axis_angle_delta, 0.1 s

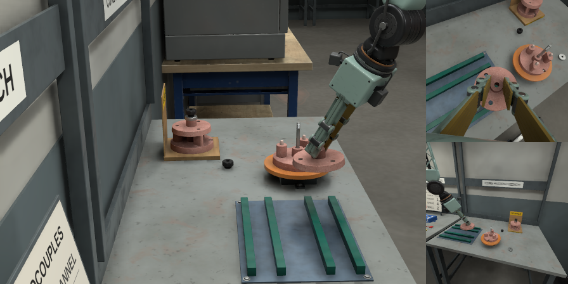R 696 -223 178, 38 -32 -87, -63 -77 1, 32. Base. Camera 943 1118 683, 0 -94 -35, -100 0 -2

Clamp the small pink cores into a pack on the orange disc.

position: 0.4 -5.2 1.8; rotation: -0.10 -0.17 -0.98 2.5; gripper: 2.2
base: 0.0 0.0 0.0
